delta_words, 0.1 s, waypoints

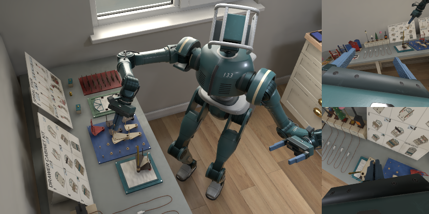R -162 1131 940, -31 81 -50, -85 0 53, 3. L 546 1124 807, -91 7 -40, -34 41 84, 110. Base. Camera 1411, 3 73 69, 100 -4 0

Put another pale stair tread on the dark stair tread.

R right 18 up 8 near 7 ccw 1 close 3 L right 0 B500500500
